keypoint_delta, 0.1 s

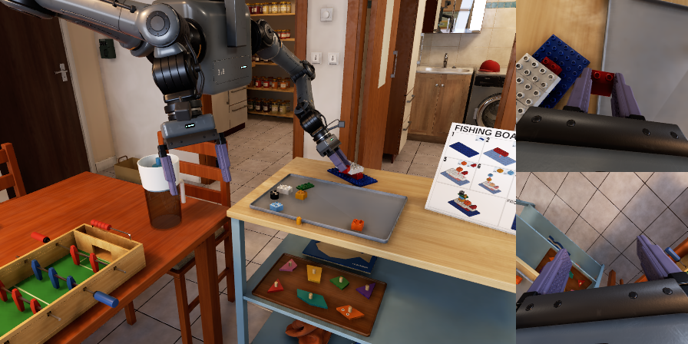R -116 283 645, 18 95 -25, -92 8 -38, 94. L 313 507 1278, 58 73 -36, -53 0 -85, 31. Base. Camera 591, -1 38 93, 100 2 0

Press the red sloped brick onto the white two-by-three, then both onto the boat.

R500500500 L500501500517499526484499474 B500500500
